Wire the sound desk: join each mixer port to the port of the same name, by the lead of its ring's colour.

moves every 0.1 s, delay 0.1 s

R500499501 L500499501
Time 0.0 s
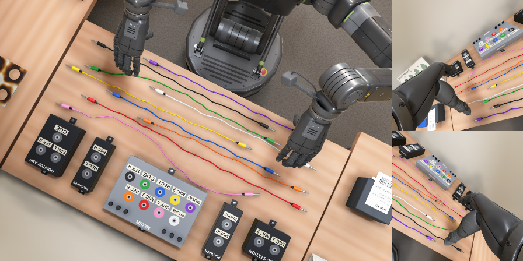C584 R463719326500600500463500407096t515488623i521606624m504606625r487607622l472604602e418702398 L560710267500600500537500593096t515512623i521394624m504394625r487393622l472396602e636700305

Lm500502500
Li498500500m500519499r500511501l500502501
Li496500500m500544485r500542494l502524507
R501499501 Li495500500m501555462r502563467l506554496
Lm502541456r503551448l507561468
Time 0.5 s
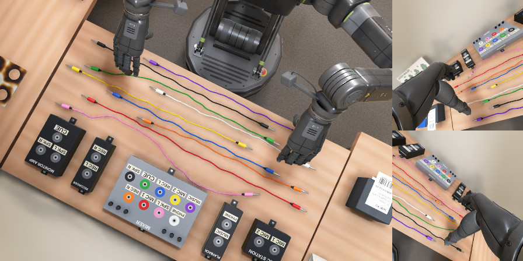C584 R463719325500600500463500407096t515488623i521606624m504606625r487607622l472604602e418702398 L560710267500600500537500593086t515512623i518395624m504428617r487423620l473411608e636700305

Li498500500m502518469l505539455
Lm501504487l501511465
Lm500501494l500499484
Lm500500496r500499495l500499494
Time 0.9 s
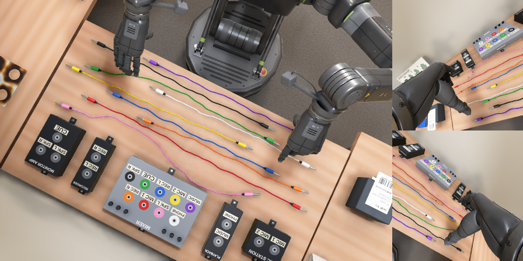C584 R463719326500600500463500407096t515488623i521606624m504606625r487607622l472604602e418702398 L560710267500600500537500593071t515512623i515395624m506456578r490461571l478462564e636700305

Rm500498500 Lm500500497
Ri498500500m500481499r500489501l500498501
Ri496500500m500456485r500458494l502476507
Ri495500500m502445462r502437467l506446496
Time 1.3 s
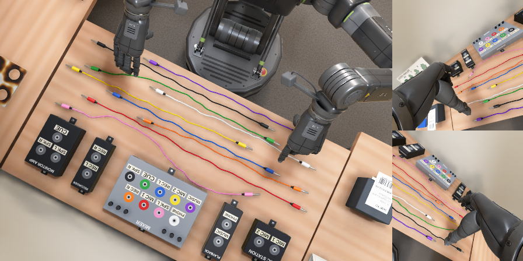C584 R463719325500600500463500407096t515488623i520606624m504594625r487599622l472602603e418702398 L560710267500600500537500593072t515512623i515394624m506456575r490460566l478461560e636700305

Rm502459456r503449447l507439468
Ri498500500m502482469r502477457l505461455
Rl501489465
Rm500499494r500500496l500500486
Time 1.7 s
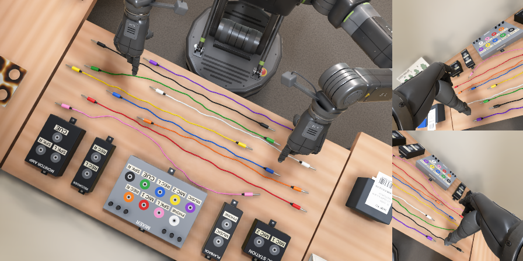C584 R463719326500600500463500407071t515488623i516605624m506544580r490539572l479537570e418702398 L560710267500600500537500593072t515512623i515394624m506456575r490460566l478461560e636700305

Rm500500495r500500498l501500497
Rr500500498l501500498 B505502497
Rr500500498 B517506491
Rr500500498 B531510483
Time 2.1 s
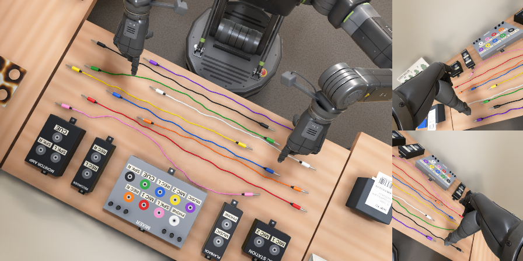C584 R462719326500600500462500407072t515488623i515605624m506543574r490539569l479538562e418702397 L559710266500600500537500593072t515512623i515394624m506456575r490460566l478461560e636700304

Rr500500498l500500498 B542513478
B543513477
B536512481
Rr500501499l500501499 B522507488
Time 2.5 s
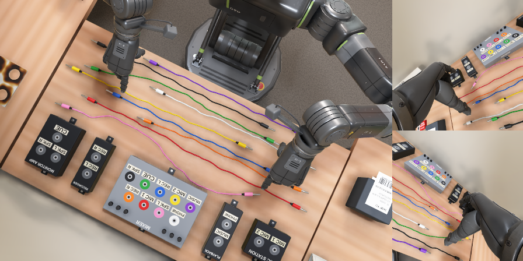C584 R456720311500600501457501410072t515488623i515605624m506543574r490539567l479538560e416702389 L548711246500600501543499590072t515512623i515394624m506456575r490460566l478461560e628700283

hold
hold
hold
hold
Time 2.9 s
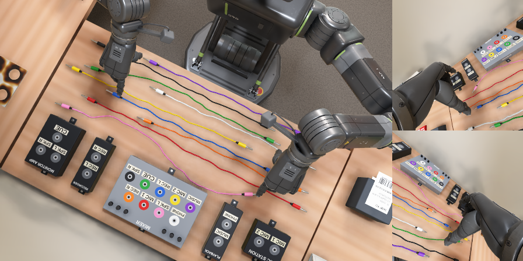C584 R455718312500600499456500410072t515488623i515606624m506543574r490540566l479539559e416702387 L546710246500600500544500590072t515512623i515394624m506456575r490460566l478461560e626700276

hold
hold
hold
hold
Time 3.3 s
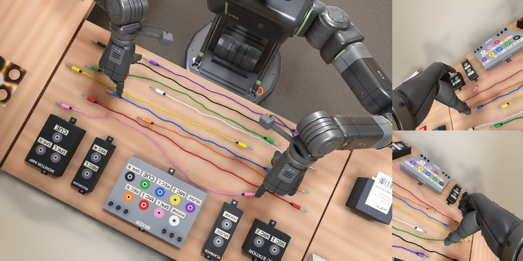C584 R454719310500600500456501410072t515488623i515606624m506543574r490540566l479539559e416702386 L546711244500600501544499590072t515512623i515394624m506456575r490460566l478461560e625700276

hold
hold
hold
R493502499501500502500t500505501i500496501 L499502499499500498500t500495501i500504501
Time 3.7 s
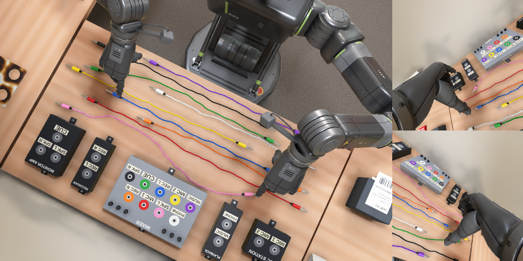C584 R454719311500600500456500410072t515488623i515606624m506543574r490540566l479539559e416702386 L546710244500600500544500590072t515512623i515394624m506456575r490460566l478461560e625700276

R483504498502499504500t500510501i500490501 L498506497498499496500t500490502i500510502
R466510495504498509500t500512501i500488501 L496513493496499491500t500488501i500512501
R451514493506498514500t500513500i500487500 L494520488494498486500t500487500i500513500
R439519490508497519500t500512500i500487500 L493527485492497482500t500490500i500511500
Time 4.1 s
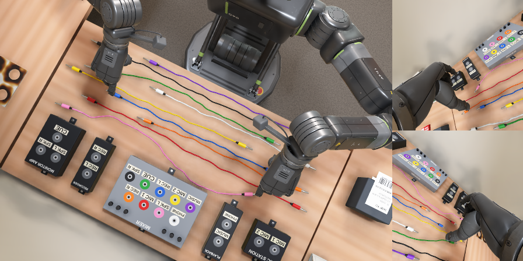C584 R445722309492600504457500410055t515499624i516594625m506543574r490540566l479539559e415703387 L545714242508600497543499590054t515501625i516406626m506456575r490460566l478461560e623700275

R434521489509496521500t500513500i500487500 L492530484490497479500t500489500i500512500
R433524489509496523500t500514500i500487500 L492532484489497477500t500488500i500512500
R433526490510496525500t500512500i500488500 L492534484489497476500t500489500i500512500
R435530490510496526500t500510500i500489500e498510500 L492539485488496475500t500490500i500512500e463501493
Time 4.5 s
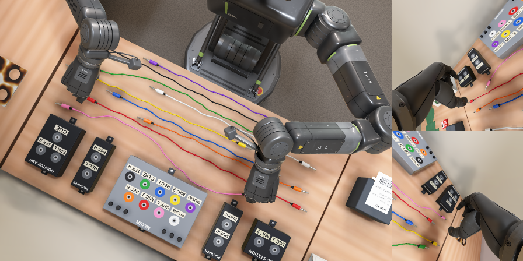C584 R418730304464592514461499408030t515515624i516577625m506543574r490540566l479539559e414708388 L543726235537592486539498592033t515487625i516422625m506456575r490460566l478461560e613700272

R438533489510495527500t500508500i500496500 L492543485488497475500t500491500i500510500
R449536491509496524500t500502500i500496500 L494544487489497478500t500491500i500505500e465507495
R463535494508496519500t500503500i499497500 L496541491492498482500t500499499i500504499l500500499e468505497
R479528497505497512500i500497500 L499532495495498489500t501490498i501514497m500500498r500500498l501499498e478503499
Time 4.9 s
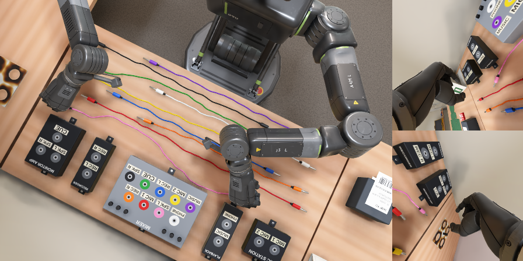C584 R394743300436573523466500406019t515523624i516570625m506543574r490540566l479539559e413713388 L541742229564573477535499594017t515476625i516432626m506457575r490460566l478461560e599702269

R491521499502498507500t501512497i501488497m500500498r500500498l500500499 L500522498497499495500t499497500i499501500m500500499r500500499l501500500e487504499
R498508499t500502500i500498500m500500501r500500499l501500500 L501509500t500490498i500507498m500500499r500500499l500500499
Rt501509498i501492498m500500499r500500498l500500499 Lt499501501i499494502m500500501r500500501l500500501
Rt499496501i499506501m500500501r500500501l500500501
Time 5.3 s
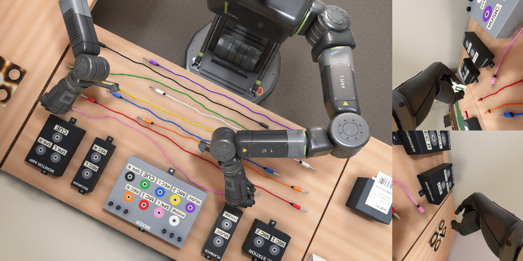C584 R390751300429567524469500405009t516529623i516563624m506543573r490540565l479539559e413716388 L541750228570567475533500594006t515469623i516440624m506457573r490460565l479461559e593703269

R502498500 Lt500504501i499494501
Li500498500
hold
hold
R502497501 L503498501
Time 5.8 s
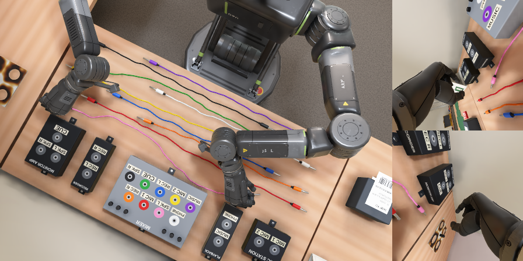C584 R390751299429567523469500405014t515527624i515568625m506543574r490540566l478539560e413716388 L541750228570567475534500594012t515472624i515434625m506457574r490460566l479461560e593703269

R502496501t500499500
hold
R502498501
hold
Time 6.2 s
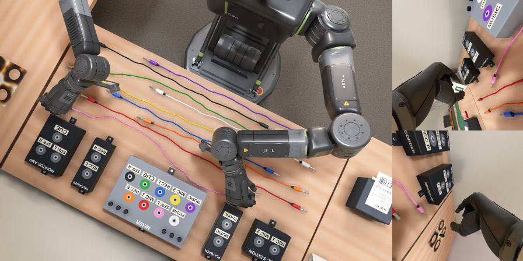C584 R390750300429567523469500405015t515526624i515568625m506543574r490540566l478539560e413716388 L541750228570567475534500594012t515473624i515434626m506457574r490460566l479461560e594703269

hold
R501505501 L501505500
R500514501 L501514500
R499530501 L500530500
R498541501 L500542500
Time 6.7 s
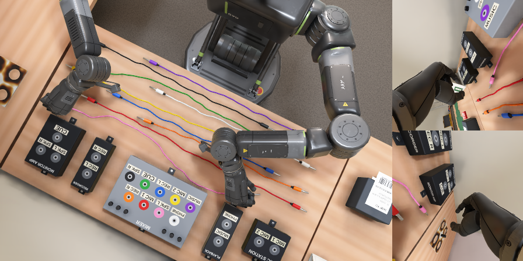C584 R390754300429567523468500405015t515526624i515568625m506543574r490540566l478539560e413717388 L541753228570567475533500594012t515473624i515434626m506457574r490460566l479461560e593704268

R498545501500501500500 L500546500e493521496
R499541501 L501542500500500500500
R501530500 L501529500
R502519501 L502519501
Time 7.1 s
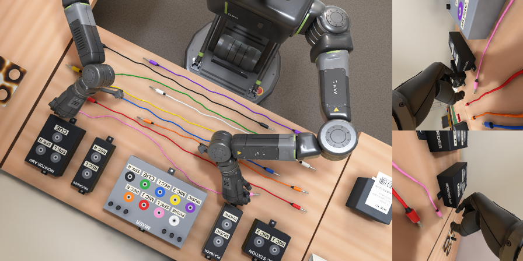C584 R389771300430567524468500405015t515526624i515568625m506543574r490540566l478539560e412722387 L541770227570567475533500594012t515473624i515434626m506457574r490460566l479461560e591712267

R502507500 L501508501500501500500
L501503501
R501499500
hold
hold
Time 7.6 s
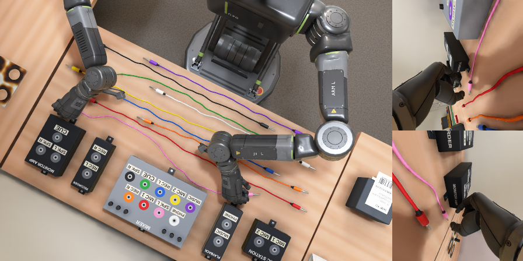C584 R389775300430567524468500405015t515526624i515568625m506543574r490540566l478539560e412724386 L541774227570567475534500594012t515473624i515434626m506457574r490460566l479461560e591715266

hold
L502508500
L502516500
L502521500
L501517500
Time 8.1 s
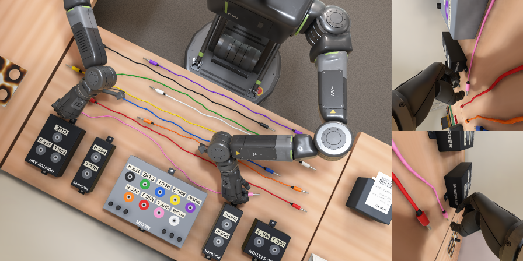C584 R389775300430567524468500405015t515526624i515568625m506543574r490540566l478539560e412724386 L541777227570567475534500594012t515473624i515434626m506457574r490460566l479461560e590717266

L501511501
L501506502
L501502505
R501498501 L501500508
